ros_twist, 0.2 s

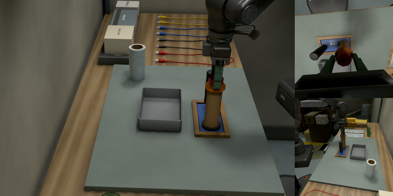R 483 56 186, 0 0 -100, 26 96 0, 53. Camera 914 1024 755, -20 -83 -52, -97 23 1

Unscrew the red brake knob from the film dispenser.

twist: {linear: {x: 0.000, y: 0.000, z: 0.000}, angular: {x: 0.01, y: -0.04, z: -2.11}}
gripper: {position: 0.053}
